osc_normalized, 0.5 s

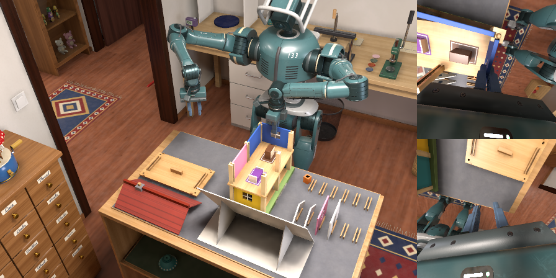R 448 -259 286, 0 0 -100, 49 -87 0, 30. L 357 87 236, 0 0 -100, -100 0 0, 5. Base. Camera 1702 602 1419, -64 -41 -65, -49 87 -6

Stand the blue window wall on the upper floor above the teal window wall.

[0.000, 0.000, 0.000, 0.000, 0.000, 0.000, 0.46, -0.002, -0.005, -0.039, 0.000, 0.000, 0.000, 0.56, 0.000, 0.000, 0.000]
